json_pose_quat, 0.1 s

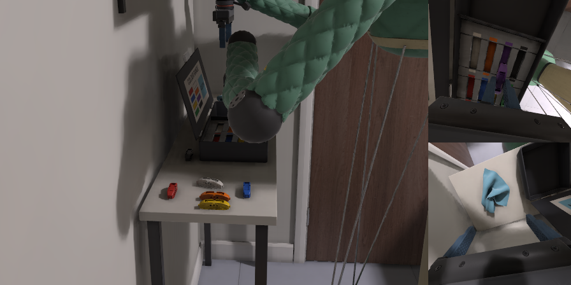R 644 -450 255, 0 0 -100, 0 100 0, 110. L 518 -57 106, 0 1 -100, -99 -12 0, 17. Base. Camera 274 1470 593, 20 -91 -35, -98 -21 -2
{"right": {"position": [0.644, -0.450, 0.255], "rotation": [0.001, 0.000, -1.000, -0.001], "gripper": 0.110}, "left": {"position": [0.518, -0.057, 0.106], "rotation": [0.002, -0.750, 0.662, 0.003], "gripper": 0.017}, "base": [0.000, 0.000, 0.000]}

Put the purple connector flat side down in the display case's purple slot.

{"right": {"position": [0.644, -0.451, 0.255], "rotation": [0.001, 0.000, -1.000, 0.000]}, "left": {"position": [0.520, -0.078, 0.102], "rotation": [0.000, -0.744, 0.668, -0.002], "gripper": 0.000}}
